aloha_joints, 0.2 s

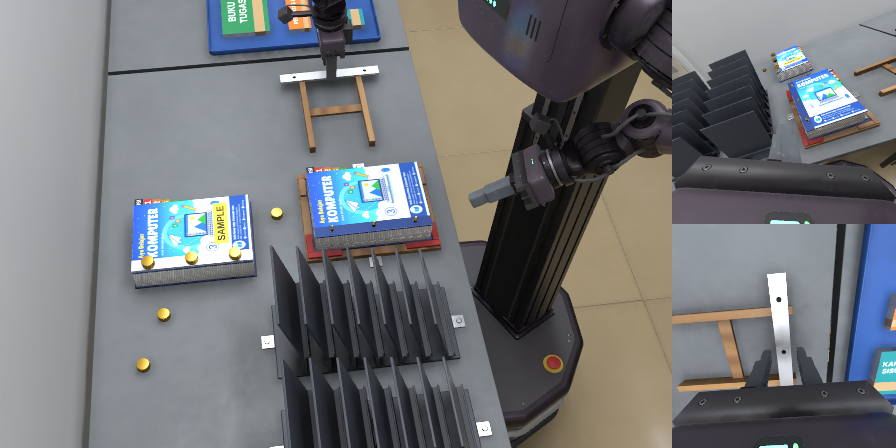R joints 41 98 -116 112 -16 -15 -62, 124 -450 41, 0 1 -100, -46 -89 0, 36. L joints -55 44 -51 130 37 1 150, 182 54 173, 75 -43 -51, -63 -69 -36, 0. Torso joints 878. Base. Camera 852 582 1252, -34 -47 -82, -81 58 0
[-0.962, 0.771, -0.892, 2.272, 0.649, 0.025, 2.614, 0.00, 0.719, 1.716, -2.026, 1.963, -0.276, -0.265, -1.086, 0.32, 0.878, 0.000, 0.000, 0.000]

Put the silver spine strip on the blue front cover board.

[-0.962, 0.772, -0.891, 2.272, 0.649, 0.026, 2.615, 0.00, 0.707, 1.679, -2.039, 1.931, -0.248, -0.264, -1.077, 0.32, 0.878, 0.000, 0.000, 0.000]
